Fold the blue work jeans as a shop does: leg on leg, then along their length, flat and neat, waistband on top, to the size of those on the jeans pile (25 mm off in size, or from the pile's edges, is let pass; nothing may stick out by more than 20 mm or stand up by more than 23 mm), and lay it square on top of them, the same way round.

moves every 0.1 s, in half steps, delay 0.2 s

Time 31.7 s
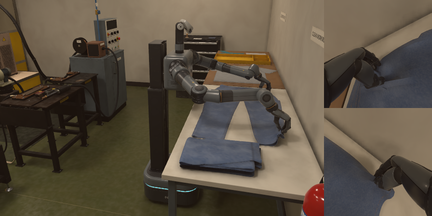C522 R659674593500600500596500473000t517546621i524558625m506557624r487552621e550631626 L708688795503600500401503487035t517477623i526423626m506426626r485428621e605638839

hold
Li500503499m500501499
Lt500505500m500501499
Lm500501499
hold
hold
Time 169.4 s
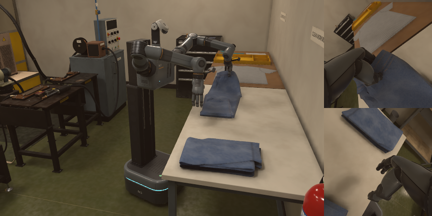C522 R553646642510591541478542412072t517502623i528591625m506591625r483591621e465569641 L639656819498600495473495404009t517464622i525438623m506437624r486440622e564586850

L487466453
L487466453496500502500
L487468451494500502500
L487470449
L485474449496500502500
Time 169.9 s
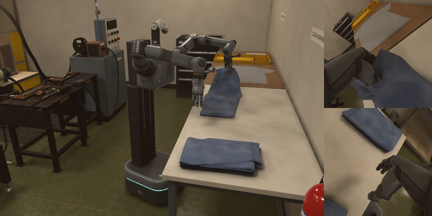C522 R553646642510591541478542412072t517502623i528591625m506591625r483591621e465569641 L635647806497599490473490404009t517464622i525438623m506437624r486440622e567587848

L485482447496500502500
L487486449496500502500
L487492451496502502500
L487494451e521498479
L487496449498500500500
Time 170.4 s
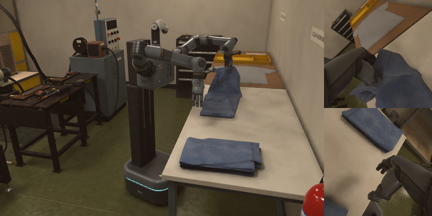C522 R553646642510591541478542412072t517502623i528591625m506591625r483591621e465569641 L632642792496599487473486405009t517464622i525438623m506437624r486440622e572588844

L487494449498500500500
L485498451498500502500
L487498451
L487498451498500500500
L487498451498500500500
